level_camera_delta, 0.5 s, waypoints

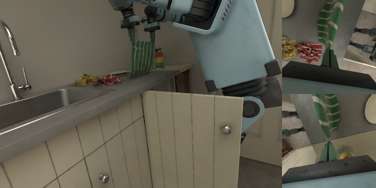R 98 -78 1156, -3 100 -1, -82 -2 58, 3. L -41 -87 959, 5 100 7, 83 0 -56, 3. Base. Camera 1064, -3 26 96, 99 12 0

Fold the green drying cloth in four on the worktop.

R516513488500500500497 L515513487500500500503 B500500500
